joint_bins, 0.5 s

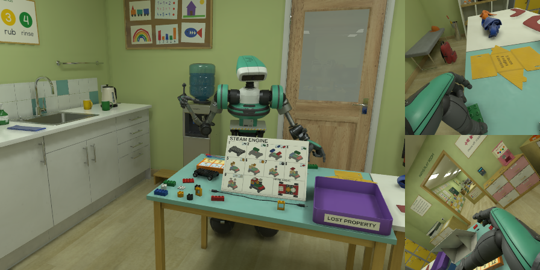R joints -3 19 75 135 99 -81 55, 326 -402 388, 56 82 -9, 82 -57 1, 96, tips 15 -12 123, 21 106 124, 4 106 125, -13 107 122, -28 104 102. L joints 14 29 -3 108 -11 -93 104, 517 417 57, 44 1 -90, 3 -100 0, 54, tips 15 0 124, 15 -94 125, 6 -43 75, -10 -40 66, -21 -39 60. Torso joints 217. Base. Camera 2438 -89 655, -97 -11 -23, -11 99 1

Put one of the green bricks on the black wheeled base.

128 128 128 128 128 128 128 255 128 128 128 128 128 128 128 128 128 128 128 128 128 128 128 122 125 127 135 125 126 131 144 128 128 128 128 128 128 128 128 128 128 128 128 128 128 128 128 128 128 128
